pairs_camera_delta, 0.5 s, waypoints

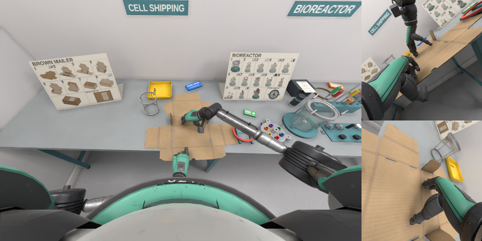R 66 33 728, 11 52 85, -89 -33 31, 96, tips 15 -13 123, 21 106 124, 4 103 126, -13 107 122, -28 104 102. L 22 202 640, 5 13 99, -11 99 -12, 28, tips 16 -17 107, 16 -77 108, 6 -44 74, -10 -40 66, -21 -40 59. Base. Head 0 54. Camera 639, 0 -57 -82

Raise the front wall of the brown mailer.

R: position x=+3 y=+8 z=+9 rotation rx=-1.8 ry=+1.8 rz=-1.0 thumb thumb_x=+0 thumb_y=+0 thumb_z=+0 index index_x=+0 index_y=+0 index_z=+0 middle middle_x=-2 middle_y=+13 middle_z=-1 ring ring_x=+0 ring_y=-1 ring_z=+0 little little_x=+0 little_y=+0 little_z=+0 | L: position x=-1 y=-24 z=+14 rotation rx=+1.0 ry=+0.0 rz=+0.0 grip=-1 thumb thumb_x=+0 thumb_y=+0 thumb_z=+0 index index_x=+0 index_y=+0 index_z=+0 middle middle_x=+0 middle_y=+1 middle_z=+0 ring ring_x=+0 ring_y=+0 ring_z=+0 little little_x=-1 little_y=+0 little_z=+0 | base forward=+0 left=+0 turn_left=+0.0
